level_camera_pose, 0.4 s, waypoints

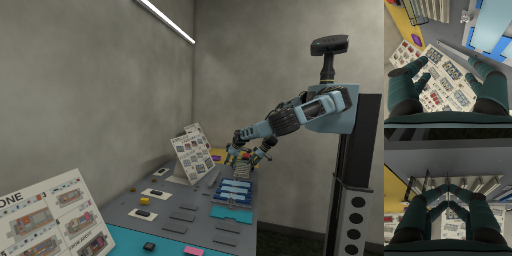R 425 463 1425, -54 83 15, -31 -3 -95, 0, tips 19 -6 131, 19 7 131, -19 7 131, -19 -6 131. L 231 351 1205, -14 72 68, -24 65 -73, 72, tips 19 44 131, 19 -44 131, -19 -44 131, -19 44 131. Base. Camera 521, 0 15 99, 100 -2 0
R606616606446583515469497405000t500500500i500500500m500500500r500500500 L558588551486572568476565427072t500500500i500500500m500500500r500500500 B500500500

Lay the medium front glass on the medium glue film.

R606606606t500505498i500491496m500492496r500507496 Lm500499500
